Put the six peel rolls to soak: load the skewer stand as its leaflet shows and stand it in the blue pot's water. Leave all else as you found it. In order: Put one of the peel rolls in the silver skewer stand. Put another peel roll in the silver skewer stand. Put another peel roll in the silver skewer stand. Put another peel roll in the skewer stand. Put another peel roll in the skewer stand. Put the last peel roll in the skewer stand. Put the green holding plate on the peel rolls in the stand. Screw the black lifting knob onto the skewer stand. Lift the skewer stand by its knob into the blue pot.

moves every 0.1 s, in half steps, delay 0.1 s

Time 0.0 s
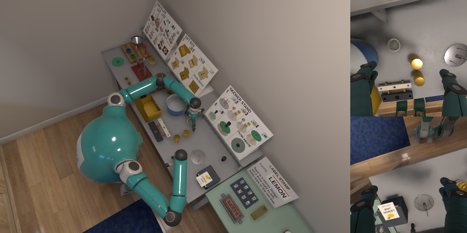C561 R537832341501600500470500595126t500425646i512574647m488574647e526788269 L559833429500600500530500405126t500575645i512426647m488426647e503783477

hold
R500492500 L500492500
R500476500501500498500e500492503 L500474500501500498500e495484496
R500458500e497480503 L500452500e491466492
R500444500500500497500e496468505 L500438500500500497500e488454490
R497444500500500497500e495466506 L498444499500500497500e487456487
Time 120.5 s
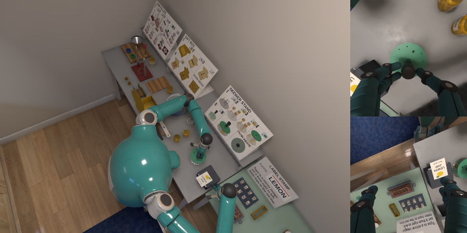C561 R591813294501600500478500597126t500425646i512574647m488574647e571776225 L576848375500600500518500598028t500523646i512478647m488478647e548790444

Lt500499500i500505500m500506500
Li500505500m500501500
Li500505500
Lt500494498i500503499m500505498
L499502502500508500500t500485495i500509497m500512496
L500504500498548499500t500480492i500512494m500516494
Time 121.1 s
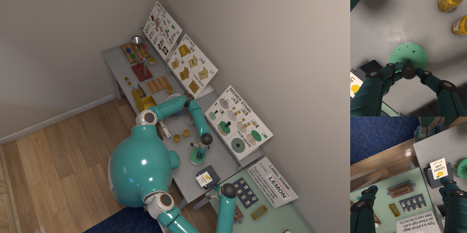C561 R591813294501600500478500597126t500425646i512574647m488574647e571776225 L576848375500600500519500598022t500522646i512483647m488482647e548790444

L500504500498590499500
L501504498500612500500t500481492i500513494m500516494
L501504498500616500500t500479491i500515494m500517493
L500504497500616500500t500477490i500517494m500519493e506484500
L500504497500616500500t500476489i500517493m500520492
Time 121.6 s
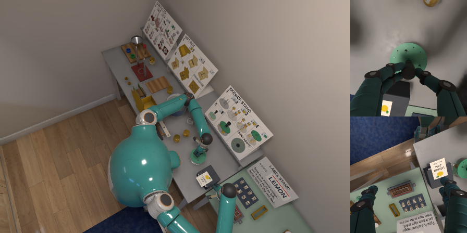C561 R591813294501600500478500597126t500425646i512574647m488574647e571776225 L576848375500600500587500549020t500520645i512484646m488483646e549787444

L501504496500618500500
L500504494500616500500
L498504496498616499500
L498504496497618500500
L497504497500618500500
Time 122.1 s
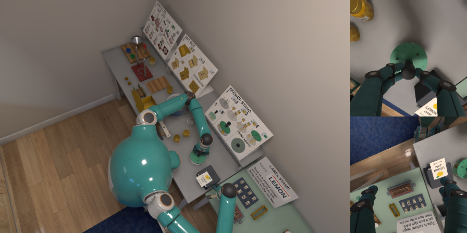C561 R591813294501600500478500597126t500425646i512574647m488574647e571776225 L576848374500600500590500457019t500520645i512484646m488483646e550785444

L497504497500616500500e503486497
L497504497500616500500
L496504499500618500500
L496504499500618500500
L494504500499616502500
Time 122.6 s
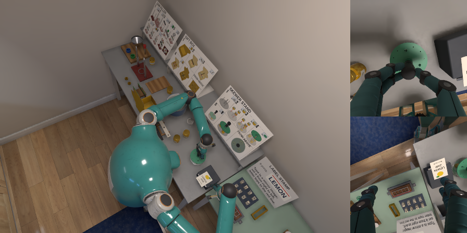C561 R591813294501600500478500597126t500425646i512574647m488574647e571776225 L576848374500600500504500400019t500520645i512484646m488483646e550782443

L494504500499616502500
L496504502500618500500
L496504502498616499500e500488503
L497504503500616500500
L496504505500616500500
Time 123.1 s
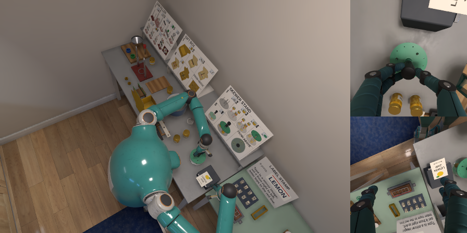C561 R591813294501600500478500597126t500425646i512574647m488574647e571776225 L576848374501600500409501458019t500520645i512484646m488483646e551779444

L498504506499616502500
L499504504500618500500
L499504504500618500500
L500504506500616500500
L502504504500608500500e501490498
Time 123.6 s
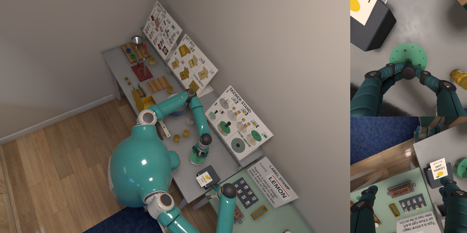C561 R591813294501600500478500597126t500425646i512574647m488574647e571776225 L576848374500600499420501560019t500520645i512484646m488483646e550778444

L502504504502568501500
L502504504502526501500
hold
hold
Lt500482493i500514495m500515495
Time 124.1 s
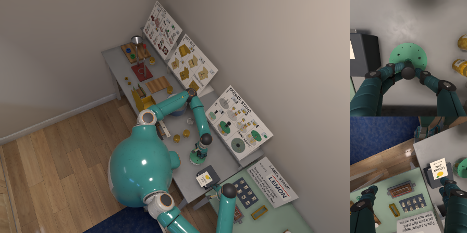C561 R591813294501600500478500597126t500425646i512574647m488574647e571776225 L576848374500600500451500587021t500521645i512483646m488482647e551776444

L500502503t500494498i500505499m500505499
L500500503t500501500i500499500m500499500
Lt500502500i500498500m500498500
L500500503t500503500i500497500m500497500
L502500501500492500500t500504500i500496500m500497500
L502500501500454500500t500506500i500492500m500492500
L500500500500412500500t500504500i500491499
L498500499500394500500i500494500m500495500
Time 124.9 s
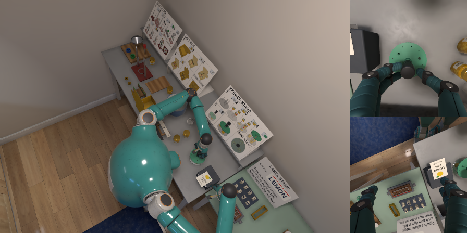C561 R591813294501600500478500597126t500425646i512574647m488574647e571776225 L576848375500600500432500574034t500526645i512476646m488476647e550777444

L497500497500390500500i500498500
L497500497500388500500
L500500497502388501500e500502497
L501502498502390501500
L501502498500390500500
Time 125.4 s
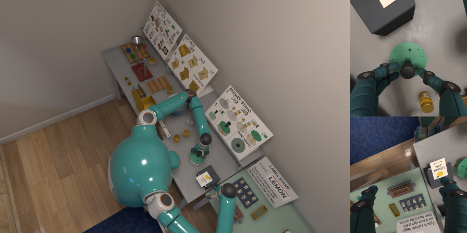C561 R591813294501600500478500597126t500425646i512574647m488574647e571776225 L575848374500600500400500491038t500528645i512473646m488473647e550778444

L498504499500388500500
L501500498500388500500
L501498498500390500500
L501500498500390500500e500504500
L501502498500390500500
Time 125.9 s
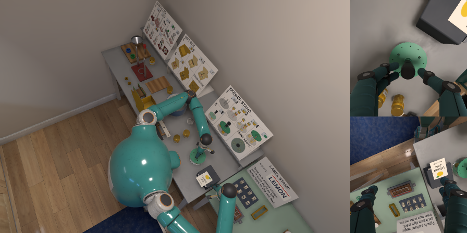C561 R591813294501600500478500597126t500425646i512574647m488574647e571776225 L576848374500600500465500406038t500528645i512473646m488473647e550781444

L503500500500388500500
L502500501502388501500
L502500501502390501500
L502500501500390500500
L502500501500388500500e499506502
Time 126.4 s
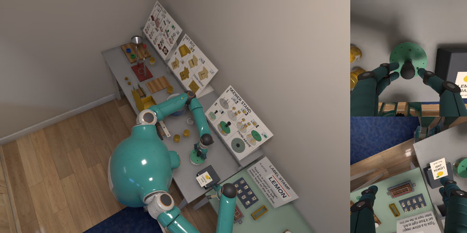C561 R591813294501600500478500597126t500425646i512574647m488574647e571776225 L576848374500600500562500422038t500528645i512473646m488473647e550784444

L502500501500390500500
L502500501500390500500
L499500502500388500500
L499500502500388500500
L500500500500390500500
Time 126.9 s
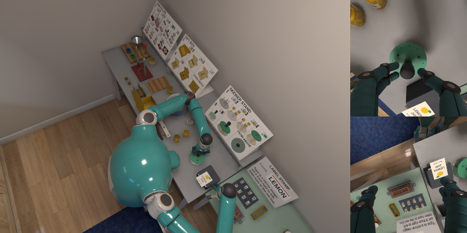C561 R591813294501600500478500597126t500425646i512574647m488574647e571776225 L576848375500600500599500513038t500528645i512473646m488473647e549786444

L499500502500390503500e500506500
L499502502500388503500
L499500502500396500500
L500500500500436500500
L500500500500476500500
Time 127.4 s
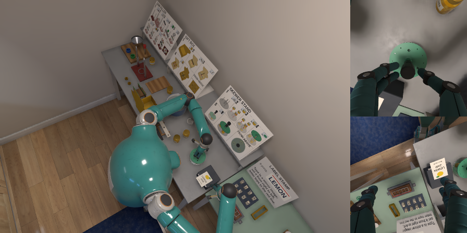C561 R591813294501600500478500597126t500425646i512574647m488574647e571776225 L576848375500600500546500589038t500528645i512473646m488473647e549789444

hold
hold
Lt500496500i500504500m500505499
L497500500
Lt500496500i500504500m500505500
Lt500496500i500504500m500504500
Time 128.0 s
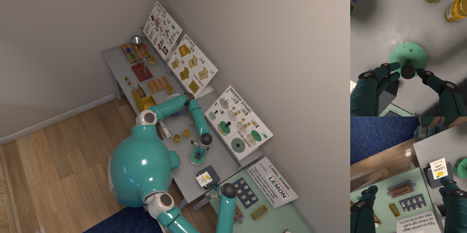C561 R591813294501600500478500597126t500425646i512574647m488574647e571776225 L576848375500600500542500591031t500524645i512476646m488476646e549789444

Lt500496500i500504500m500504500
Lt500496500i500504500m500505500
Lt500501500i500504500m500504500
Li500504500m500499500
Li500504500m500499500
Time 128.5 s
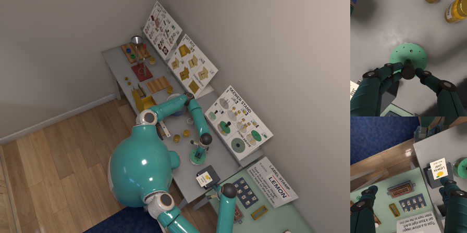C561 R591813294501600500478500597126t500425646i512574647m488574647e571776225 L576848375500600500542500591024t500522645i512481646m488480647e548789444

L500500500500508500500i500504500
L502502501500548500500t500492497i500505498m500507498
L503504500500592500500t500486495i500509496m500512496
L503504500500612500500t500489497i500508497m500509498
L501504498500616500500t500488496i500510496m500510497
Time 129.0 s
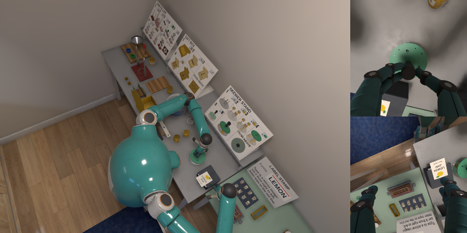C561 R591813294501600500478500597126t500425646i512574647m488574647e571776225 L576849375500600500584500555021t500520644i512483646m488482646e549788444

L501504498498616499500t500486495i500511496m500511496e504484498
L500504497498618499500t500484494i500513495m500513495
L500504497500618500500t500481493i500515495m500515495
L498504496500616500500t500479491i500516494m500516494
L498504496500616500500t500478490i500517493m500517493
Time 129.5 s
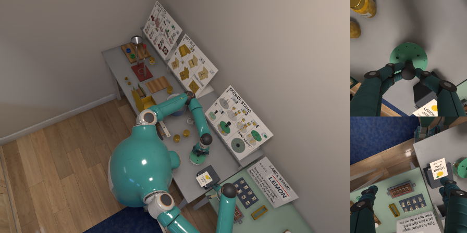C561 R591813294501600500478500597126t500425646i512574647m488574647e571776225 L576849375500600500588500452020t500520644i512483646m488482646e550784444

L498504496498618499500
L495504496498618499500t500479491
L495502496500618500500e501486498
L495502496500618500500
L496504499499618502500
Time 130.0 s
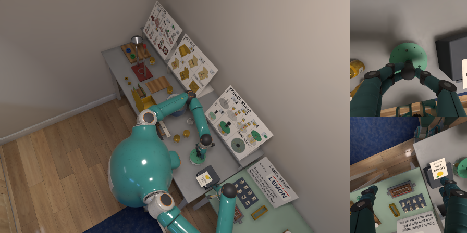C561 R591813294501600500478500597126t500425646i512574647m488574647e571776225 L576849374500600500499500400020t500519644i512483646m488482646e550781443

L494504500499618502500
L496504502500616500500
L496502502500618500500
L496502502500618500500e502488501
L497504503500616500500
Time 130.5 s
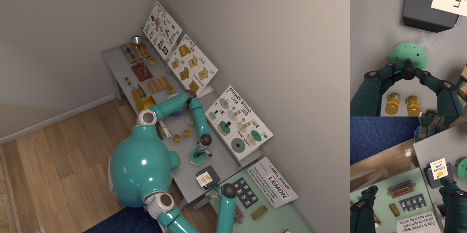C561 R591813294501600500478500597126t500425646i512574647m488574647e571776225 L575849374500600500411500454020t500519644i512483646m488483646e550779443

L497504503500616500500
L499502504500618500500
L500504503499612502500
L502504501499570502500
L500502500500526500500
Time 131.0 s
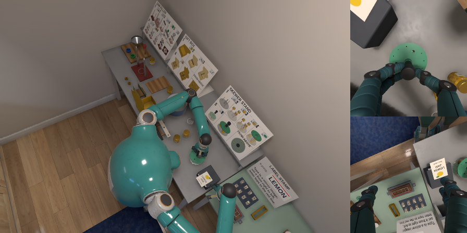C561 R591813294501600500478500597126t500425646i512574647m488574647e571776225 L575849375500600500410500544020t500520644i512483646m488483645e550778444

hold
hold
L499498502
L499488502
L500468503
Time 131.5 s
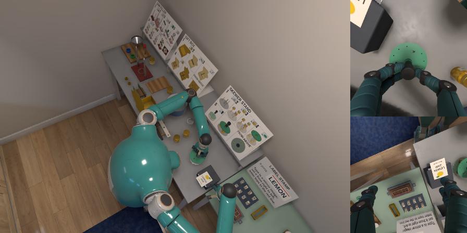C561 R591813294501600500478500597126t500425646i512574647m488574647e571776225 L575849375500600500411500546020t500520644i512484646m488482646e550777444

L499446507
L490428528500490500500e475450526
L479420553500478500500e455444548
L471418578500470500500e433444564
L464424593502466501500e417450571
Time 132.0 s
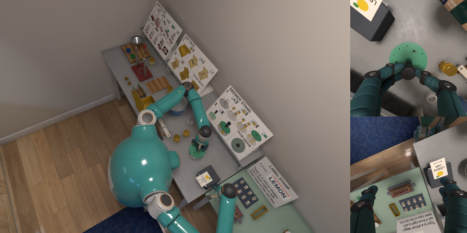C561 R591813294501600500478500597126t500425646i512574647m488574647e571776225 L571831385501600500406501533020t500520644i512484646m488482646e541765454

L462434601500464500500e400456570
L460448607500464500500e387464567
L456468615500462503500e377472559
L456480617500462503500e374478548
L456486617500462500500e368478536
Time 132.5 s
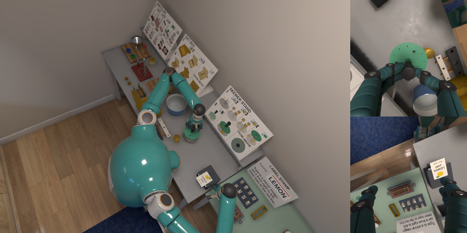C561 R591813294501600500478500597126t500425646i512574647m488574647e571775225 L560819415500600499400500500020t500520644i512484646m488482646e509756470

L455492616502462501500e374482522
L455490619502462501500e377478509
L455492619502462501500
L455494619500464500500
L455494619500464500500
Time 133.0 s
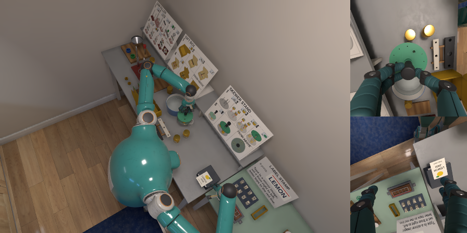C561 R591813294501600500478500597126t500425646i512574647m488574647e571776225 L547818447500600499406500465020t500520644i512484646m488482646e477751472

L456492617502462501500
L458492616502464501500
L461496606503466500500
L466502587503472500500
L478516554502484501500
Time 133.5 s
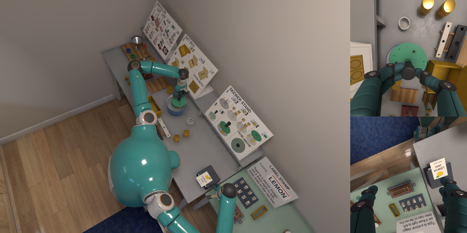C561 R591813294501600500478500597126t500425646i512574647m488574647e571776225 L536818476500600500422500438020t500520644i512484646m488482646e463748468

L490526528500494500500
L498518509500498500500
hold
hold
hold
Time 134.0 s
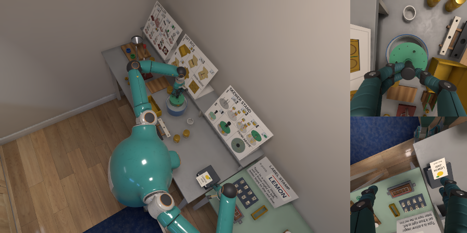C561 R591813294501600500478500597126t500425646i512574647m488574647e571776225 L534822479500600500424500435020t500520644i512484646m488482646e463748468

hold
hold
hold
L502518501501500498500
L503538505503500497500
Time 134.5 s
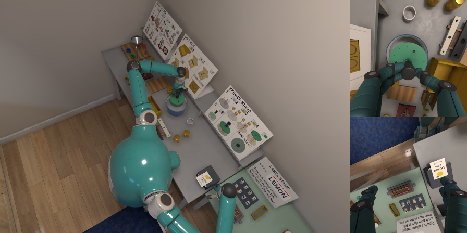C561 R591813294501600500478500597126t500425646i512574647m488574647e571776225 L535823479500600500424500435020t500520644i512484646m488482646e463748468

L502548504
L500550503
L500550500
L498550499
L498548499
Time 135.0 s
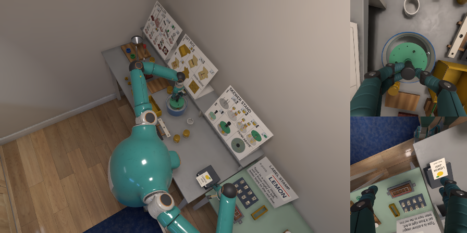C561 R591813294501600500478500597126t500425646i512574647m488574647e571776225 L535838480501600501424501435020t500520644i512484646m488482646e467750470

L498546499
L500534500
L500522500
L500516500
L498514499
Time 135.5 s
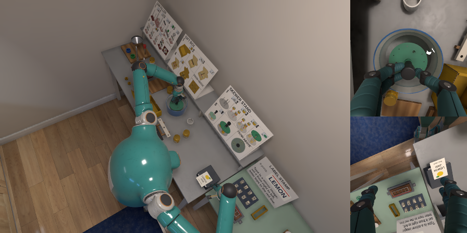C561 R591813294501600500478500597126t500425646i512574647m488574647e571776225 L535847480501600501424501435020t500520644i512484646m488482646e470752471

L500506500
L500500500
hold
hold
Lt500480491i500515494
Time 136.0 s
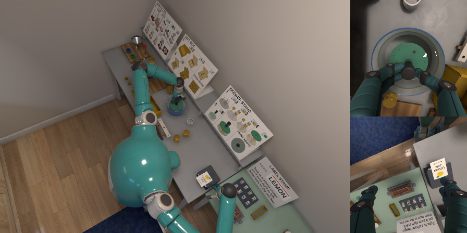C561 R591813294501600500478500597126t500425646i512574647m488574647e571776225 L535848480501600501424501435020t500520644i512484646m488482646e470752472

L500502500t500490497i500507498m500509498
L500500500t500501500i500500501m500500501
Lt500502500i500498500m500498500
Lt500503500i500497500m500497500
Lt500503500i500496499m500496499
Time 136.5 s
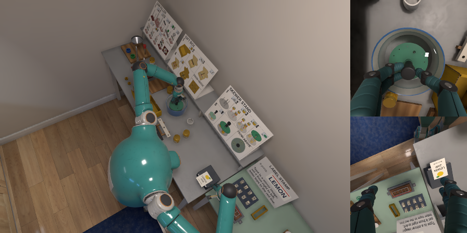C561 R591813294501600500478500597126t500425646i512574647m488574647e571776225 L535848480501600501424501435025t500522645i512481646m488480646e470752472

L500496500t500509500i500489500m500490500
L500478500t500517500i500481500m500483500
L500456500t500518501i500479501m500481501
L495432493e468488489
L490416484t500507500m500492500
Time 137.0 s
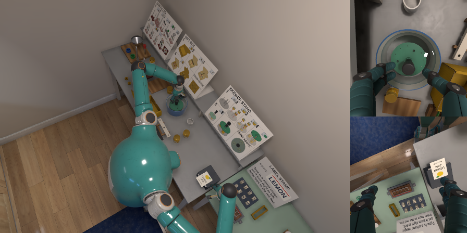C561 R591813294501600500478500597126t500425646i512574647m488574647e571776225 L535839480501600501424502435064t500541646i512460647m488461647e466750470

L482408469
L473410457
L472422453
L475438458
L482456469
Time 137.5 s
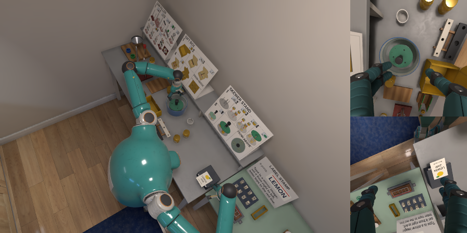C561 R591813294501600500478500597126t500425646i512574647m488574647e571776225 L528817469501600501424502435070t500544645i512457647m488457647e454746464

L488470480
L493484489
hold
hold
hold
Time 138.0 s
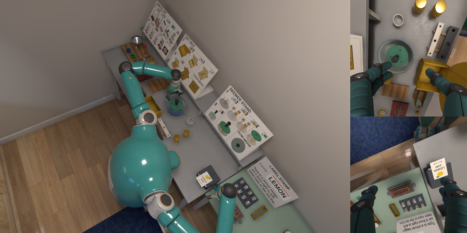C561 R591813294501600500478500597126t500425646i512574647m488574647e571776225 L527813467501600501424502435070t500544645i512457647m488457647e452745463

hold
hold
hold
hold
hold
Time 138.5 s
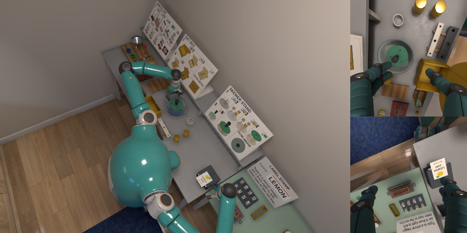C561 R591813294501600500478500597126t500425646i512574647m488574647e571776225 L527813467501600501424501435070t500544645i512457647m488457647e452745463

hold
hold
hold
hold
hold
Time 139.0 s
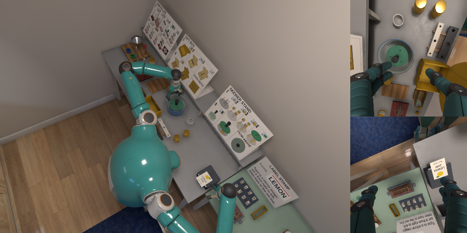C561 R591813294501600500478500597126t500425646i512574647m488574647e571776225 L527813467501600501424501435070t500544645i512457647m488457647e452745463

done
